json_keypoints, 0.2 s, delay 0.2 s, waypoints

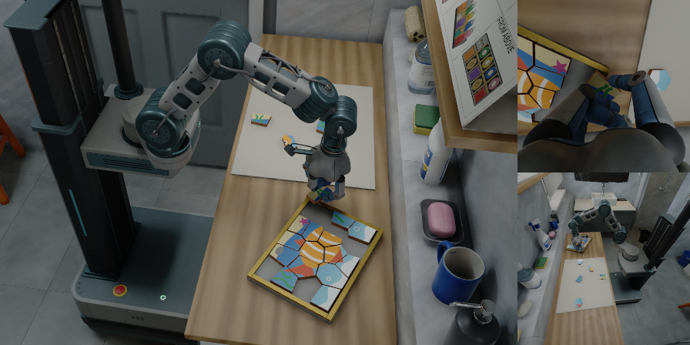R 553 -134 66, -8 8 -99, 66 75 0, 0, tips 0 22 127, 24 0 159, 0 -18 94, -24 0 159. Base. Camera 537 -1071 1047, -11 70 -71, 99 17 2
{"arm": {"points": [563.1, -143.6, 185.2, 546.4, -141.6, 65.9, 559.6, -126.5, 66.0], "thumb": [0.0, 22.5, 127.0], "index": [24.0, 0.0, 158.6], "middle": [0.0, -18.1, 94.2], "ring": [-23.9, 0.0, 158.6]}, "base": [0.0, 0.0, 0.000]}

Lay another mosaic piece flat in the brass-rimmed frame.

{"arm": {"points": [552.4, -177.1, 179.1, 533.5, -178.8, 60.2, 542.4, -160.9, 60.2], "thumb": [0.0, 28.3, 120.6], "index": [12.1, 0.0, 153.6], "middle": [0.0, -22.9, 93.5], "ring": [-11.3, 0.0, 153.5]}, "base": [0.1, 0.0, 0.001]}
